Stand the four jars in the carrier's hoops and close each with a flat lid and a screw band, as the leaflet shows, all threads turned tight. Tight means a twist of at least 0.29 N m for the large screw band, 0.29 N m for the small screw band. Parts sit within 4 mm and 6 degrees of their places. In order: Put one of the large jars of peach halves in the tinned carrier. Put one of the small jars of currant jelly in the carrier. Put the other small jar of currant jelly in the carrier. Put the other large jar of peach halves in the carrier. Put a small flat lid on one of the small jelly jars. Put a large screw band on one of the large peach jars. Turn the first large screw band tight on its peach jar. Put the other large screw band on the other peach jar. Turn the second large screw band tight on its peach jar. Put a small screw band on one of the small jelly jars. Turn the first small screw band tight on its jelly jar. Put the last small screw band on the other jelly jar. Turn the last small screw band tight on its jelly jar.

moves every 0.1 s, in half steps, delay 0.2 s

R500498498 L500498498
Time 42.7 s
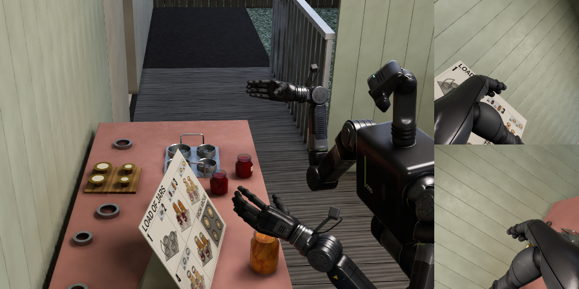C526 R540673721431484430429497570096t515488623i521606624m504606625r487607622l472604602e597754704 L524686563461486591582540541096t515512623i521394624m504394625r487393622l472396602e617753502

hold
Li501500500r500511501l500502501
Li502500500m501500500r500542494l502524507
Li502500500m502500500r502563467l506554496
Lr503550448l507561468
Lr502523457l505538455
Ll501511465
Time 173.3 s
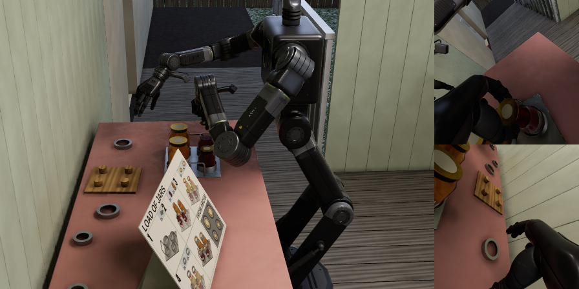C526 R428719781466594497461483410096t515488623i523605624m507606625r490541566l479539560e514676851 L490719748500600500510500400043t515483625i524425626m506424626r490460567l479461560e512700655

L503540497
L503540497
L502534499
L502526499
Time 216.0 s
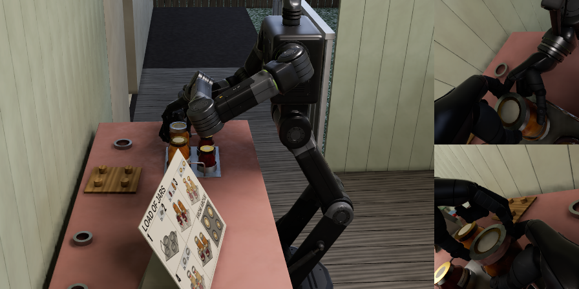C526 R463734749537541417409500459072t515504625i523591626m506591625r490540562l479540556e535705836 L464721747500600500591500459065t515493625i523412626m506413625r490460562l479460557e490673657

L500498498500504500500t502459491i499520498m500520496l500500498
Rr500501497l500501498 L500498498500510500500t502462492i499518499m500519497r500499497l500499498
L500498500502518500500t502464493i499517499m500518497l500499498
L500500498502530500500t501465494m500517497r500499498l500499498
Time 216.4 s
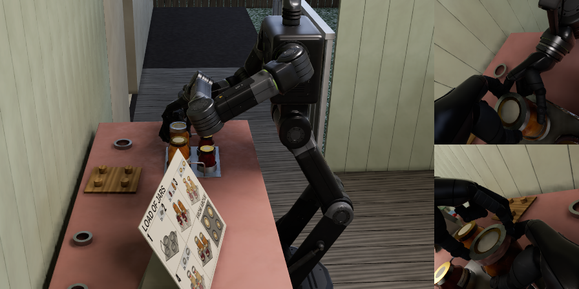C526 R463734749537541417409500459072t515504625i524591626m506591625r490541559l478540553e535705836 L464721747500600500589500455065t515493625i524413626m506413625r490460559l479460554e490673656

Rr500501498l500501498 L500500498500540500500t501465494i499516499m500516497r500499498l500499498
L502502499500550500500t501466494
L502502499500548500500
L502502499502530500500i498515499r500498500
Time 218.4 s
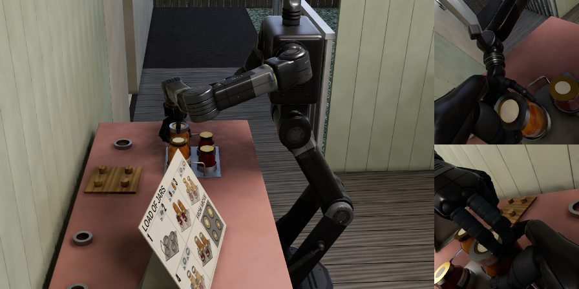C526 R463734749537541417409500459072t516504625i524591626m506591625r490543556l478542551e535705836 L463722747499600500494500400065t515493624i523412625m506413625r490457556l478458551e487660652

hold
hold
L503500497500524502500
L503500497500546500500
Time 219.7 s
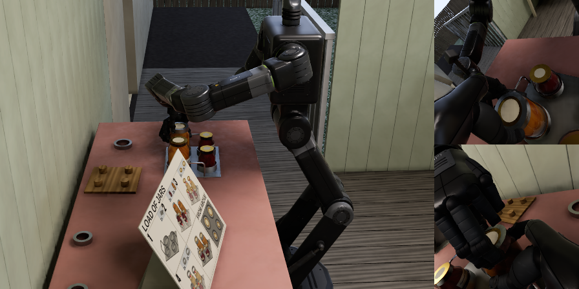C526 R463734749536541416408500461072t517504625i524591626m506591625r490543556l478542551e536705836 L463722747500600500449500414064t520492624i522412625m505414625r490457556l478458551e485663661

Rt500499500i500501500m500501500 L505500497500502500500t500501500i500499500m500499500e498494500
Rt500499500i500502500m500502500 L505498497500500500500t500501500i500499500m500499500
R502498500t500499500i500502500m500502500 Lt500501500i500498500m500498500
Rt500498500i500503500m500503500 L503496497500498500500t500502500i500497500m500497500
R498494510t500492500i500508500m500508500r500499502l500499503 L502486499t499509500i500492500m501491500r500502503l500501503
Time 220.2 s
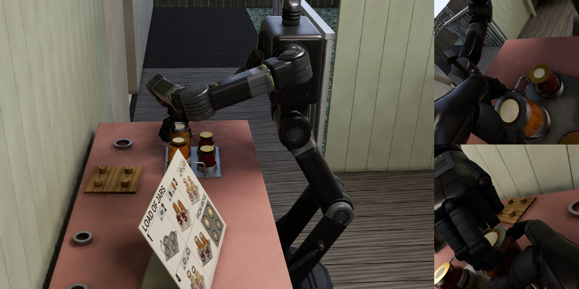C526 R463734749537541416409500460077t516501625i524593626m506593625r490543556l478542551e535705836 L464722747500600500449500414069t520496624i522410625m504412625r490457556l478458551e485662661

R490488524t499493500r500498506 L500468498t497508500i501493500r500501503
R484482537501500502500l501498506 L500456494501498502500t496504500i501497500m502496500r500502506l501502506
R483478541503498503500l501499503 L498454483505492505500i501502500l500501503
R485478535508496508500r500500502l500500503 L496456468508486510500m501501500r500500504l500500503
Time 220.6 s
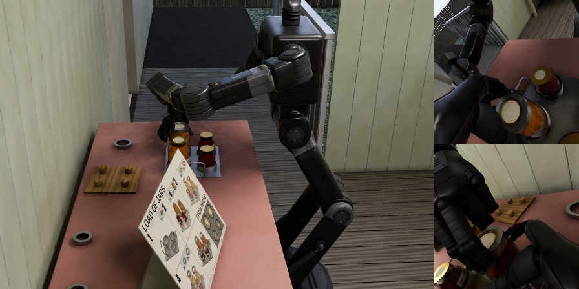C526 R462732753537541417409500459093t516493625i524602626m506601625r490541560l478541554e535704838 L464718747500600500450500413085t518503624i523402625m505404625r490458559l478459554e484660660

R489478526515492514500t500499500r500500502l500500502 L492462452511480515500t499499500r500500502l500500502
R491480520522490518500r500500502 L486470441512474518500r500500502e532482415
R486482521525490523500r500500502 L482474432514470518500e542484410
R482486520527490523500r500500502l501500501 L478480426512470518500r500500502l501500501e547488415
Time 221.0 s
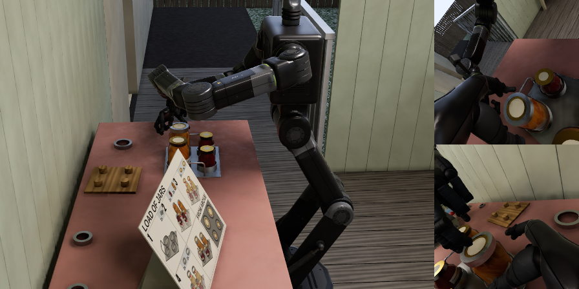C526 R459729759537547420410497457093t515493625i524602626m506601625r490541563l478540557e533701841 L462711742493600504458501409083t516503624i523405625m506404625r490459564l478460557e487657650

R479488517527488525500 L472488423511470515500r500501501e551496422
R473492518527488525500 L467494417509468515500r500501501e554496427
R467496516527488525500l500499501 L463496412509466513500l500501501e557496432
R460500512527490525500 L461498411508464510500
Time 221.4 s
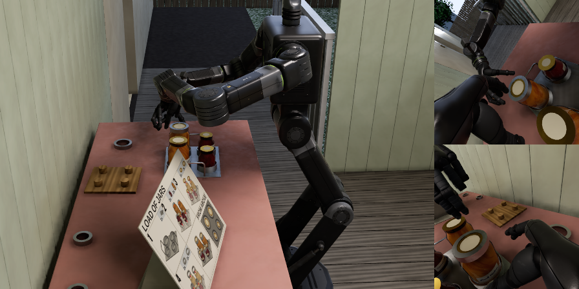C526 R455727764533567433414492449094t515492624i524602626m506601625r490541565l479540559e528695844 L457707727479597510478505403082t515502624i523405625m506404625r490459566l479460559e496655633

R452504508527490525500 L458500413506464508500
R442510508529490524500 L458500413505464505500
R432514507529490524500 L458498415505464503500
R423516501529490524500 L459496419505464503500
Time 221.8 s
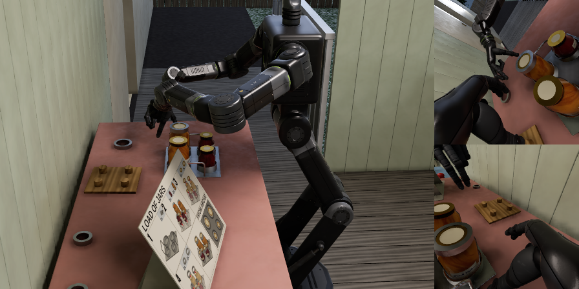C526 R446728768524583450421487440094t515492624i524602626m506601625r490541566l479539560e521692843 L448707709470595509502510400082t515502624i523405625m506404625r490460566l479461560e507654620

R418520498529488522500 L460494424506464501500
R413520492532488521500 L463490428506464501500
R410520487532490519500 L470488441504468501500e519486484
R415518484531490516500 L478488455504474501500
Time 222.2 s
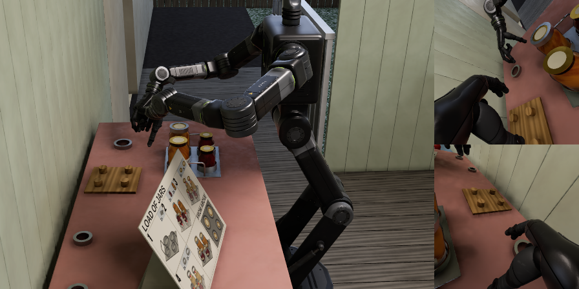C526 R427734769512595473429489431094t515492624i524602626m506601625r490541566l479539560e505689832 L438706690466594504530514406082t515502624i523405625m506404625r490460566l479461560e516653613

R430514484528490513500 L485490469504482501500
R446508486524492512500 L492492482502490500500
R463506491518494511500 L498494493
R479502495511498507500
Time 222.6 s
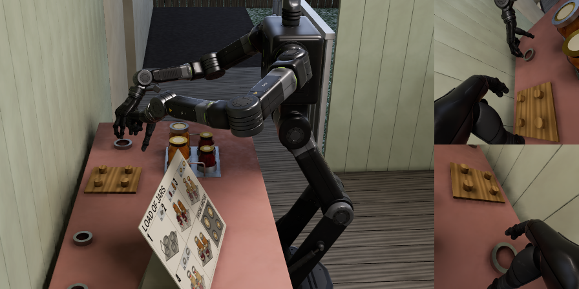C526 R412737767505600491434497425094t515492624i524602626m506601625r490541566l479539560e495686821 L433705682466594501545517412082t515502624i523405625m506404625r490460566l479461560e518652611

hold
hold
hold
hold
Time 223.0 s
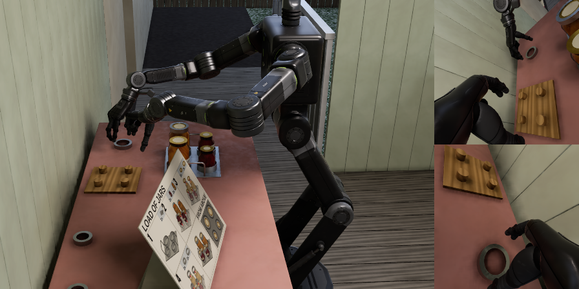C526 R406738766500600500436500423094t515492624i524602626m506601625r490541566l479539560e491683815 L432704681466594500546517413082t515502624i523405625m506404625r490460566l479461560e519652611

hold
hold
R501498502
R501498504 L503498503
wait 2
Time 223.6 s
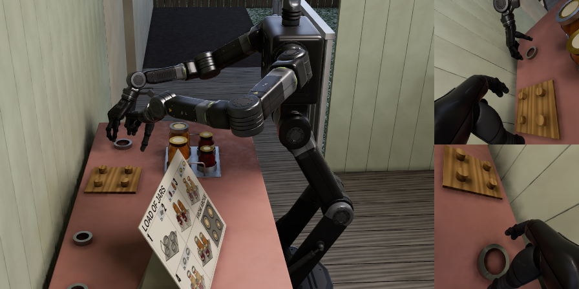C526 R406739766500600500436500423094t515492624i524602626m506601625r490541566l479539560e491683815 L432704681466594500546517413082t515502624i523405625m506404625r490460566l479461560e518652611

L501498502500498500500
hold
R501500502t500503500i500499500m500497501
R501514502i500497500
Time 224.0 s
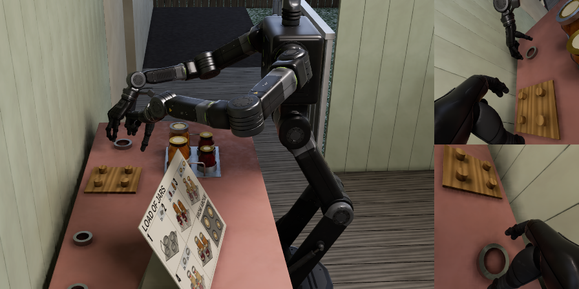C526 R406739766500600500436500423094t515492624i524602626m506601625r490541566l479539560e491683815 L433704681466594500547517413082t515502624i523405625m506404625r490460566l479461560e518652611

R501532502i500498500m500499500
R501538502t500506501i500499500m500496500l500501499
R502534500t499500500m500499500l500501500
R502526500
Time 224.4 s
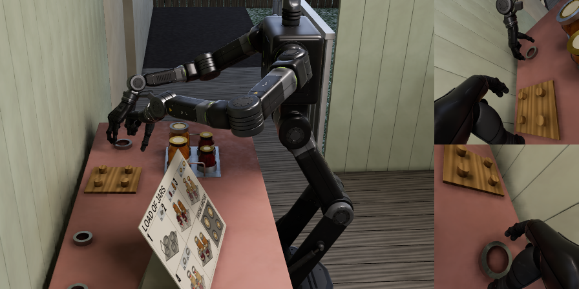C526 R406743766500600500436500423088t515495624i524599626m506599625r490541566l479539560e491684814 L433704681466594500547517413082t515502624i523405625m506404625r490460566l479461560e518652611

R504518501m500502500
R503508503m500501500
hold
hold
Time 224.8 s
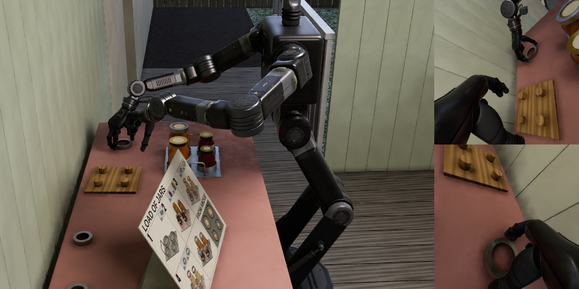C526 R406748766500600500436500423088t515496625i524599626m506598626r490541566l478540560e491685811 L432704681466594500547517413082t515502624i523405625m506404625r490460566l479461560e518652611

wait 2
Re501506488
R500496500e505514479
Re506518475
Re508518475
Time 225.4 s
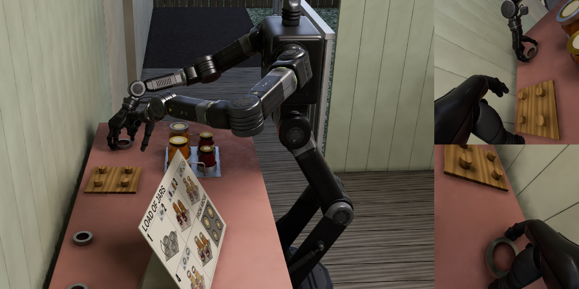C526 R406748766500600500436500423088t515495625i524599626m506598626r490541566l478540560e492686810 L433704681466594500547517413082t515502624i523405625m506404625r490460566l479461560e518652611

Re509518473
R504498501e506514475
Re504508485
Rl500499500
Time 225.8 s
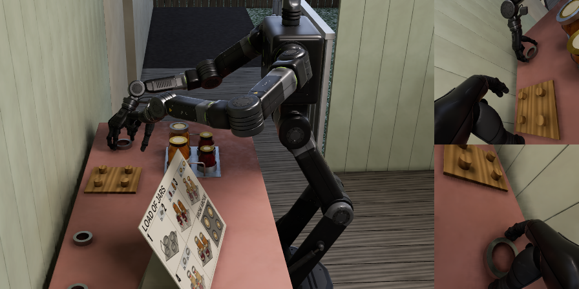C526 R406748766500600500436500423088t515495625i524599626m506598626r490541566l478540560e493690805 L433704681466594500547517413082t515502624i523405625m506404625r490460566l479461560e518652611

hold
R501498502
hold
Ri500501500 Li500499500
Rt500506500i500496500m500494500 Lt500506500i500494500m500494500
Rt500511500i500490500m500489500
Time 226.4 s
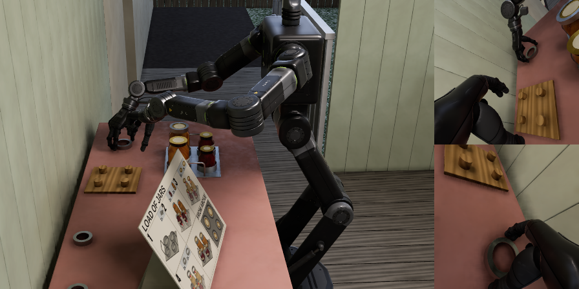C526 R406749766500600500436500423088t515495625i524599626m506598626r490541566l478539560e494691804 L433704681466594500547517413082t515502624i523405625m506404625r490460566l479461560e518652611

Rt500511500m500488500 Lt500504500
Rt500510500i500491500m500489500 Lm500499500
Rt500498500i500491500m500500499
Rt501516500i499496500m500493499r500500499l501501499
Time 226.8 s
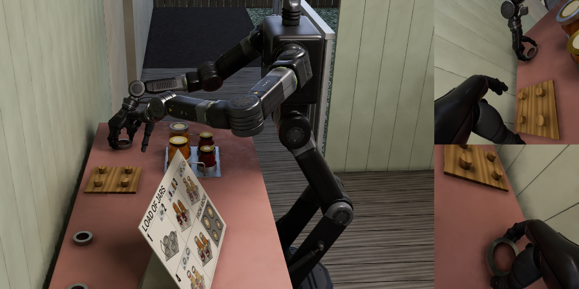C526 R406749766500600500436500423069t515505625i524590626m506588626r490541566l478539560e494691804 L433704681466594500547517413094t515508624i523399625m506399625r490460566l479461560e518652611

Rt502534496i499490500m500486498r500500497l501501497
Rt503547490i499485499m500480496
R501490502t503543491i499482499m500478496r500500497l501500497 L501510504503498503500
R501476502t503543490i498479498m500475495r500500497l500500498 L500532508507494506500
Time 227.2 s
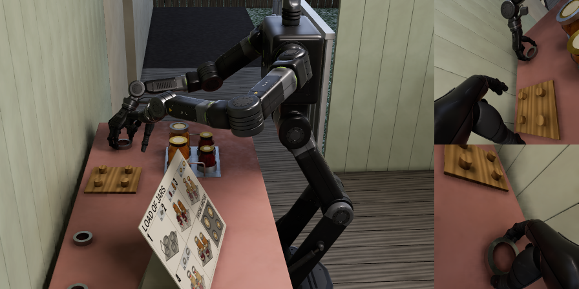C526 R406749766500600500436500423065t515507625i524588626m506588625r490541564l479540558e494691804 L433704681466594500547517413094t515508624i523399625m506399625r490460566l479461560e518652611

R504458501500498500500l500500498 L500556515512488509500
R508440500500494500500m499475494r500500497l500500498 L503570521515484512500
R517422498500484500500 L506576526517482513500
R528404495500474500500r500501497l500501498 L507576529518482511500
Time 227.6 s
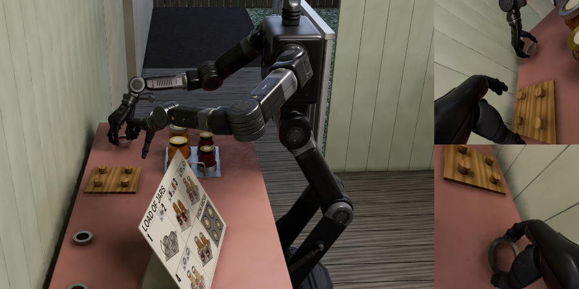C526 R406743766500600500437500422065t515508625i524588626m506588625r490540561l479540555e494691805 L432713683462592504551525418094t515508624i523399625m506399625r490460566l479461560e519655612

R538394495500466500500 L512578532517478506500
R544392497498462500500t502542490i499480498m500477495l500501498 L518578536517472504500
R548392498498460500500t502540490i499481498r499501498 L525566537517468498500
R549392500500458498500t502539491m500478495l500501499 L532546535517466490500
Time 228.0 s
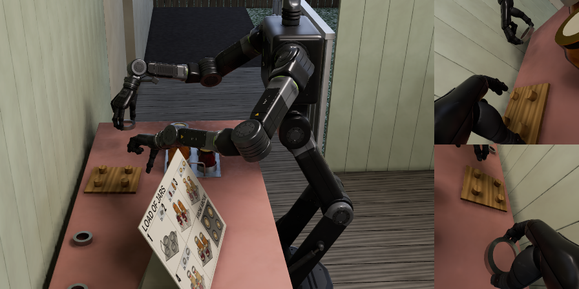C526 R412724765499600501453500412064t515508625i524588626m506588625r490541558l479541553e494689810 L433729689456589509560537429094t515508624i523399625m506399625r490460566l479461560e524673615

R551390503500458498500t502538492i498483499m500479496l500501499 L535516532517468482500
R551392503499460498500t501535493i498484499m500480496r500501499 L539492526515472475500
R551392503499462498500t501532495i499486500m500482497 L540472523515478473500
R550392505500462498500t501530496i499487500m500483497 L538462520516482471500
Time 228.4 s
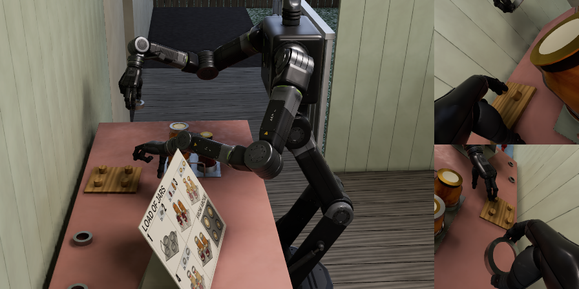C526 R422702765499600501480500402065t515507625i524587626m506588625r490542556l478542551e491683815 L440737696462592511578538450094t515508624i523399625m506399625r490460566l479461560e534694625

R552390505500462500500t501528496i499488499m500484497e477438525 L538456514519484468500
R552390505500462500500t501530496m500483497e478422538 L536452511519486468500
R554392508500464498500t501533495i499486500m500482497e481412541 L533454508521490468500
R554390506499466498500t501534494i499485499m500481496e485410535 L531458508524492469500
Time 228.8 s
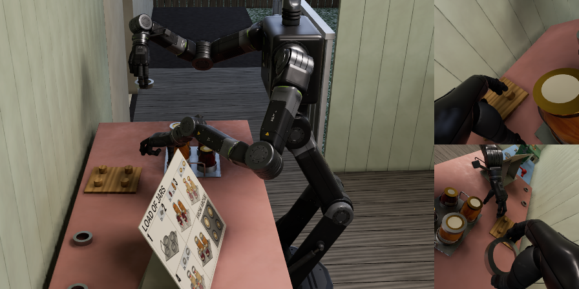C526 R432681766498600500506501400065t515507624i524587625m506588625r490543556l478542551e487673818 L448730700480596519590525465094t515508624i523399625m506399625r490460566l479461560e534694625

R554392506499466498500t502537493i499484499m500480496e490406532 L528464503528492472500
R557392504499466498500t503539492i498483499m500479496e493404527 L526470503530494473500
R559392503499466498500e496400522 L520478501531498475500
R560394501500466498500e498402514 L518486503533500477500
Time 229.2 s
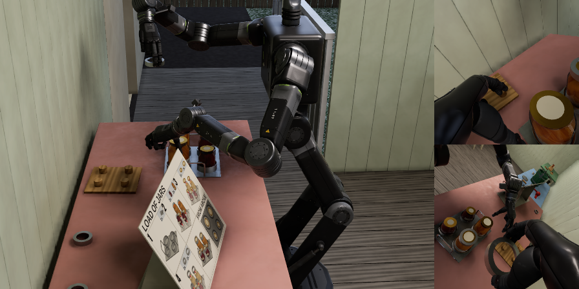C526 R443659767499600500531501405065t514507624i524587625m506588625r490543556l478542551e484655826 L455722702499594535596511475094t515508624i523399625m506399625r490460566l479461560e533691622

R563400496500466500500t503538493e502404507 L516494502535502478500
R566408486498466500500t502537493e506410501 L514502502536504480500
R565434473499468498500t502536493i499484499m500480496e505428495 L510512502536504482500
R557470461500474498500t502535494i499485499m500481496e498462485 L510518502535504484500
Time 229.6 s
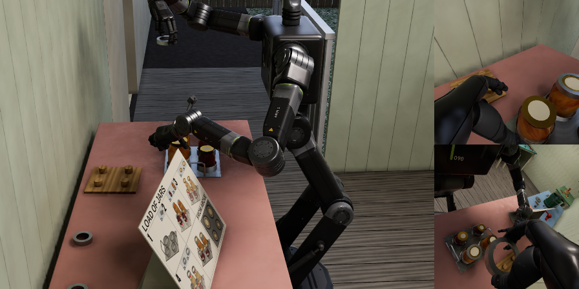C526 R455639766499600500552501415065t515507624i524587626m506588625r490543556l478542551e484636829 L459720703514582556597501475094t515508624i523399625m506399625r490460566l479461560e535688619

R546514448500480498500t502534494e489498479 L505522503536506487500
R532552438498486500500t502533495i499486500e485526478 L503530505538508489500
R521578435498490500500m500482497e485538478 L502534509537508491500
R514590438 L502536509533508492500
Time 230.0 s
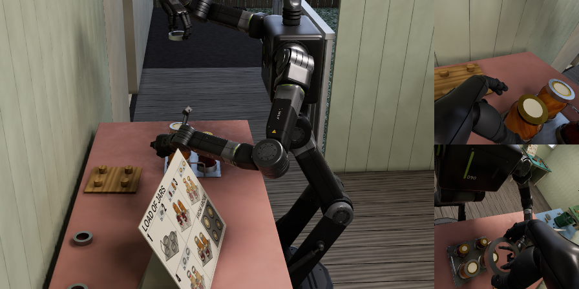C526 R466636757500600501567501426065t514507624i524587626m506588625r490543556l478542551e483627827 L461723704524563574596497471094t515508624i523399625m506399625r490460566l479461560e538690620

R509594440 L500528508526508494500
R505594441t503536494i498484499m500480496 L500520506519506497500
R500598442 L501512504513504499500
R500598444t503537493i498483499e491546471 L501504502
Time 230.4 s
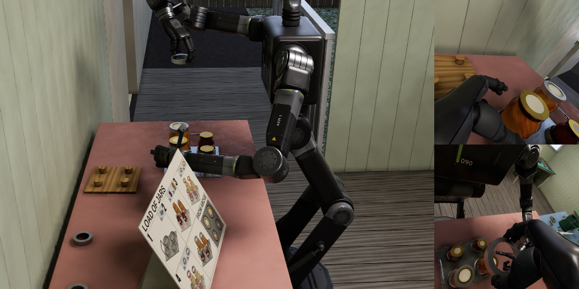C526 R468657742500600500569500428065t514507624i524587626m506588625r490543556l478542551e480639820 L461730706532543585594499465094t515508624i523399625m506399625r490460566l479461560e540700629

R499600446
R497598448
R495602447i498484499
R493600447
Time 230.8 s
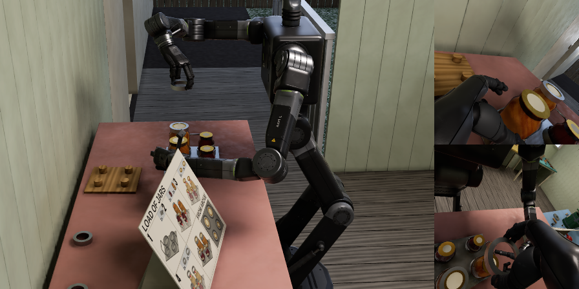C526 R467675732500600500569500428065t515507624i524587626m506587625r490543556l478542551e478646816 L461731706533540585593500464094t515508624i523399625m506399625r490460566l479461560e540701631

R494594451e500538461
R494584457500502502500e501534463
R496568468e502532468
R498552477e503528474
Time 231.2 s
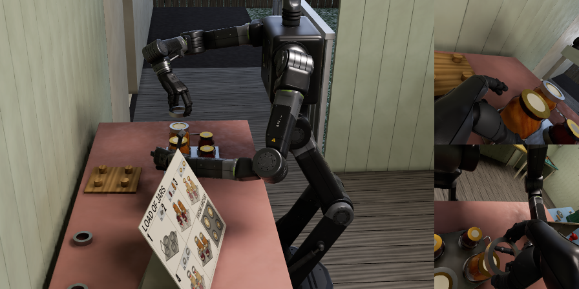C526 R466696721500600500569500428065t515507624i524587626m506588625r490543556l478542551e478656807 L461731706533541585593500464094t515508624i523399625m506399625r490460566l479461560e540701631

R499528487e502514484
R501510496
hold
hold
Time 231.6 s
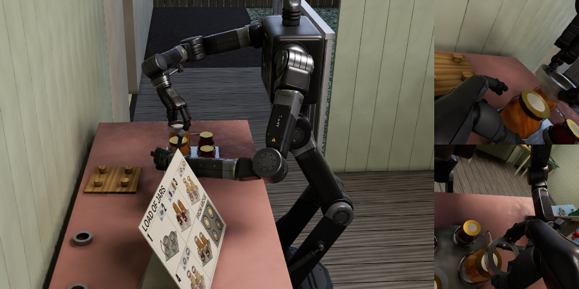C526 R465706716500600500568500427065t515507624i524587626m506588625r490543556l478542551e478661801 L461731706533541585593500464094t515508624i523399625m506399625r490460566l479461560e540701631

R503512505 L507504514
R502530507 L512508526
R502544507 L516510533
R501546504 L514508533
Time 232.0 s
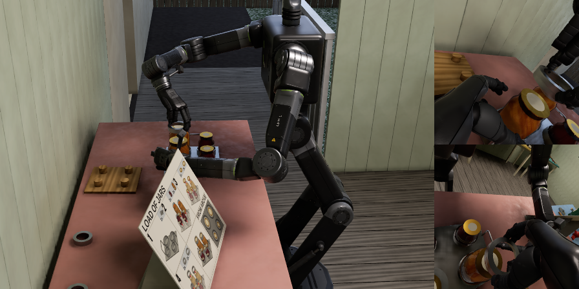C526 R465708717500600500568500427065t515507624i524587626m506588625r490543556l478542551e478662801 L461731708533541585593500464094t515508624i523399625m506399625r490460566l479461560e540701631

R501540502 L513506530
R504532501 L510504525
R504522501 L508500517
R501516502
